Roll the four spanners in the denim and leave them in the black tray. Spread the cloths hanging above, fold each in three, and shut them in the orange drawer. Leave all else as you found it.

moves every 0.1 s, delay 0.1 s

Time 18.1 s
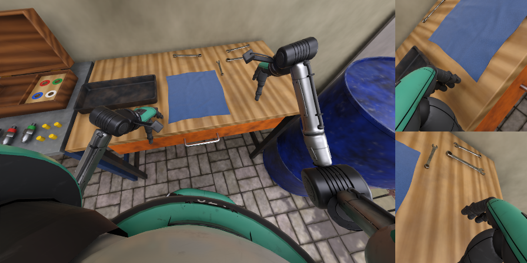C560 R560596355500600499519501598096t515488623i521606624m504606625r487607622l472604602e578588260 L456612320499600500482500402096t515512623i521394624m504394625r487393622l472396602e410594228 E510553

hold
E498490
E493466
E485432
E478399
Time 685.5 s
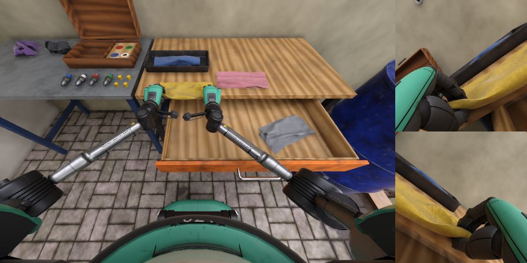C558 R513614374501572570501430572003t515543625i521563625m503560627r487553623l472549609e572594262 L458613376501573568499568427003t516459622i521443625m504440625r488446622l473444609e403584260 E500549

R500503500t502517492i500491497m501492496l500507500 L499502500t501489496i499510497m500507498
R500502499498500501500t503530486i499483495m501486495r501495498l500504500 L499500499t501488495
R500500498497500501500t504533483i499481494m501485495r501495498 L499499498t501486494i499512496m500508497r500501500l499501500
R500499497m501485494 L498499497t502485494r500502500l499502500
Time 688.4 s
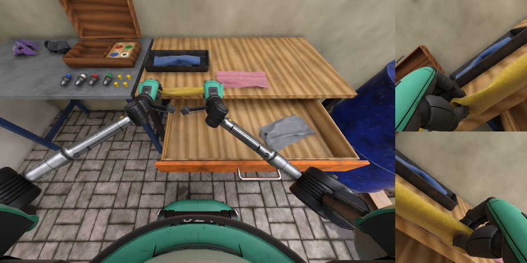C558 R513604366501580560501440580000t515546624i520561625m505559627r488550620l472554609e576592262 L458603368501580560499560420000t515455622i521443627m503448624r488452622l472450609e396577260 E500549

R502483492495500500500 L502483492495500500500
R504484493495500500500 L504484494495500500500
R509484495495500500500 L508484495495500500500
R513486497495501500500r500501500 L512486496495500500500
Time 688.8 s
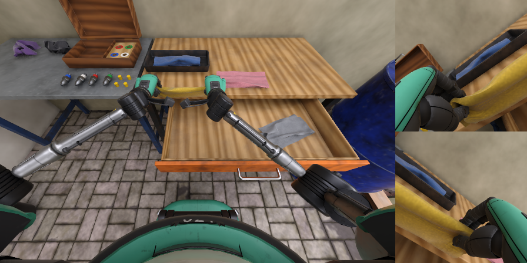C558 R514598363501584554501446584000t515546624i520561626m505559627r488549620l472554609e578591264 L459596365501584554499554416000t516455622i521443627m503448624r488452622l472450609e393574261 E500549

R516490498496501500500 L515491498496500500500
R516495499497500500500 L516495500497500500500
R518498501r500499500 L517497501498500500500
R518499502499500500500 L518498501498500500500
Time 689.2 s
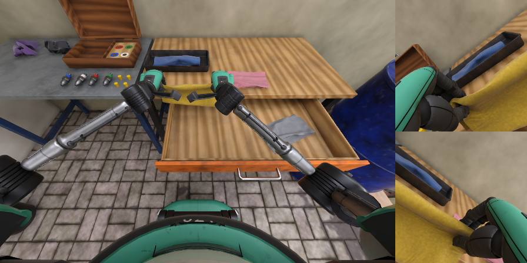C558 R520594362501587549502451587000t515546624i520561626m505559627r488550620l472554609e581589264 L465593364501587549499549413000t516455622i521442627m503448624r488452622l472450609e396574265 E500549

R519499502498500500500 L519499501
R519499502r500501500 L519499502499500501500
R519499503499500500500 L519499503499500500500e514503512
R518501503e514494498 L518501503499500500500e513502512
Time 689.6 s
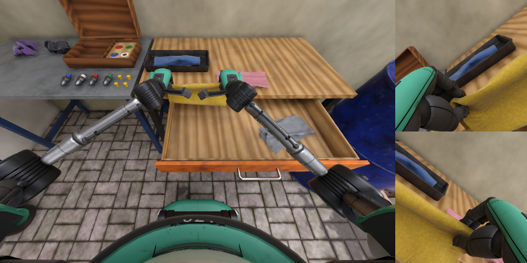C558 R528594363501588547501453588000t515546624i520561626m505559627r488549620l472554609e587588262 L473593365501588548498548412000t516455622i521442627m503448624r488452622l472450609e403576270 E500549

R518504504r500499500 L517504504
R517507506 L517507505
R515510506 L515509506
R513512506r500501500 L512512506
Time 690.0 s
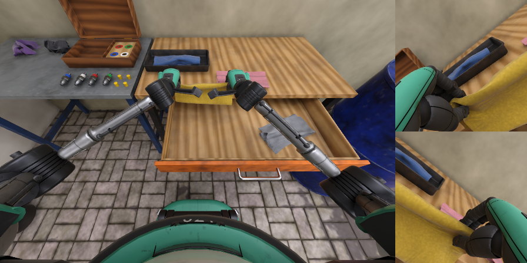C558 R535596365501588547501453588000t515546624i520561626m505559627r488549620l472554609e592585261 L480595367501588547499547412000t516455622i521442627m503448624r488452622l472450609e408578274 E500549

R508513505 L507514505
R504514505 L503514505
R501515504r500499500 L501515504
R501516504 L501516504
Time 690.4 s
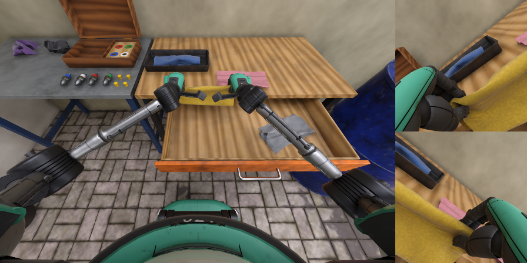C558 R538602367501588547501453588000t515546624i520561626m505559627r488550620l472554609e593586259 L483600369501588547499547412000t516455622i521442627m503448624r488452622l472450609e412580274 E500549

R501516503 L501516503
R501515503r500501500 L500515503
R500513502 L500513502
R500510501 L500509501
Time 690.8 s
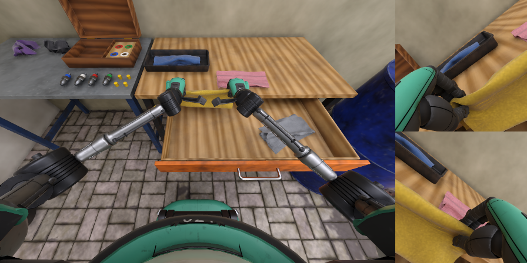C558 R539608368501588547501453588000t515546624i520561626m505559627r488549620l472554609e591587258 L483607370501588547499547412000t516455622i521442627m503448624r488452622l472450609e414582273 E500549

Rr500499499 L500504500
hold
hold
hold
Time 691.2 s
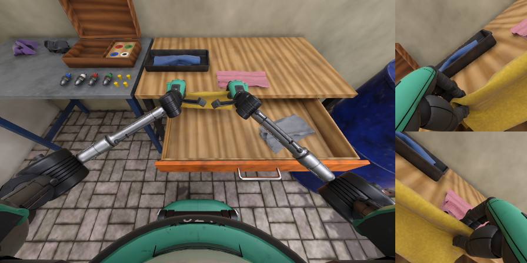C558 R539610368501588547501453588000t515546624i520561626m505559627r488549620l472554609e591588258 L483609371501588547499547412000t516455622i521442627m503448624r488452622l472450609e415582273 E500549

hold
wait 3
R500502500 L500503500
R499505501501500500500 L500505500501500500500e499499500
R499508501502500500500 L500508501502500500500
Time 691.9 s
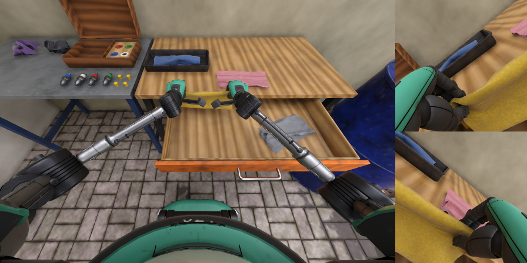C558 R539610369501588547501453588000t515546624i520561626m505559627r488549620l472554609e591588258 L483609371501588547499547412000t516455622i521442627m503448624r488452622l472450609e415582273 E500549

R499510500503500500500 L499509501503500500500
R500512500503500500500 L500512501503500500500
R500513500503500500500 L500513500504500500500
R500513501503500500500e498503496 L500514500503500500500
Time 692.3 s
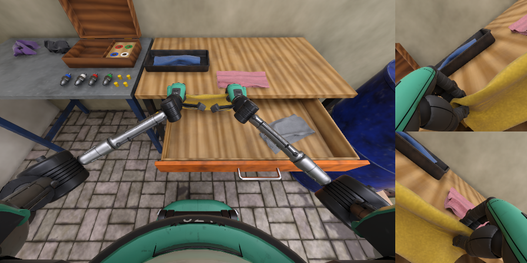C558 R538615369501586550501450586000t515546624i520561626m505559627r488549620l472554609e589590256 L483613371501587550499550413000t516455622i521443627m503448624r488452622l472450609e415583272 E500549

R500514500502500500500 L500515499502500500500
R500514499502500500500 L500514499502500500500
R500517498 L500513499
R500512498 L500511497
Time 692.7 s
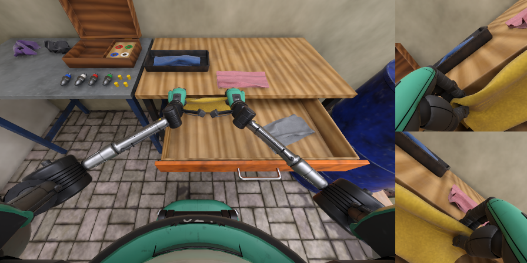C558 R538620369501584554501446584000t515546624i520561626m505559627r488549620l472554609e588591254 L483619372501584553499553416000t516455622i521442627m503448624r488452622l472450609e416586270 E500549

R500506494 L499507494
R500504489499500500500 L499504489
R500503486 L500503486499499500500
R500504485498500500500 L500504486498500500500
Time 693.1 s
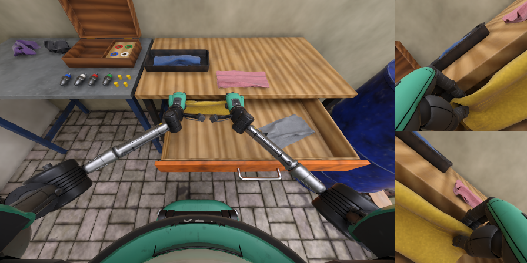C558 R538624367501585553502447585000t515546624i520561626m505559627r488549620l472554609e588593251 L483623369501584554499554416000t516455622i521442627m503448624r488452622l472450609e416587268 E500549

R500504487498500500500 L500504488498500500500e494499497
R500505488498500500500 L499505488498500500500
R500506488498500500500 L500505488498500500500
R500506488498500500500 L500507488497500500500
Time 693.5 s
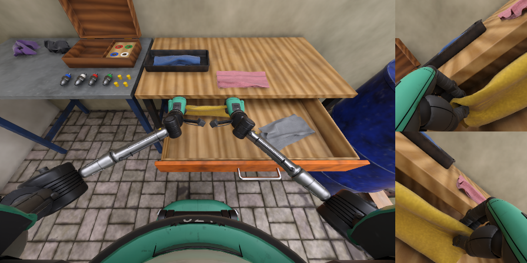C558 R538626361501586551502449586000t515546624i520561626m505559627r488549620l472554609e589593248 L483625363501586552499552414000t516455622i521443627m503448624r488452622l472450609e414587266 E500549

R500507489498500500500 L500507488
R500507490498500500500 L500507489498500500500
R500508489498500500500e504498495 L500507489498500500500
R500508489498500500500 L500508490498500500500
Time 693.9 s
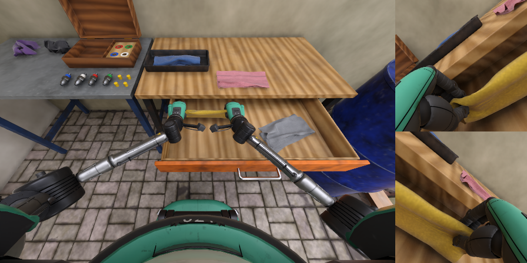C558 R538629356501587549502451587000t515546624i520561626m505559627r488549620l472554609e590593245 L483628358501587549499549413000t516455622i521442627m503448624r488452622l472450609e413588263 E500549

R500508490498500500500 L500508490498500500500
R500509490 L500509490
R500509491 L500509491
R500510491 L500510491
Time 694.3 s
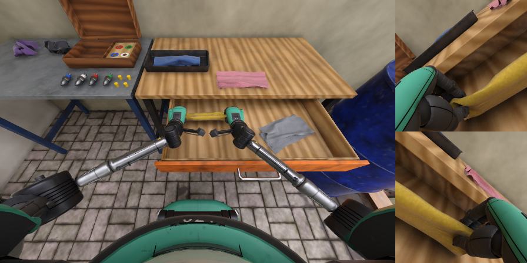C558 R538632352501588547502453588000t515546624i520561626m505559627r488549620l472554609e591593242 L483631354501588547499547412000t516455622i521442627m503448624r488452622l472450609e412589261 E500549

R500510491 L499510491
R500510492 L499509491
R500508493 L500508493
R500507494 L500507495
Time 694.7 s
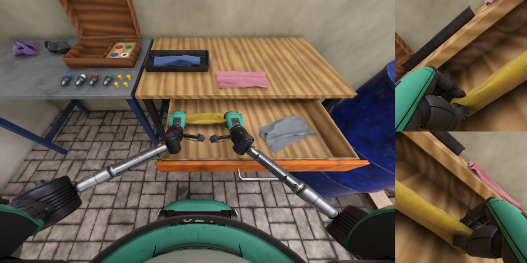C558 R538637349501588547502453588000t515546624i520561626m505559627r488549620l472554609e591594239 L483636351501588547499547412000t516455622i521442627m503448624r488452622l472450609e412590258 E500549

R500505496 L500506496
R500503497
R500501499
hold
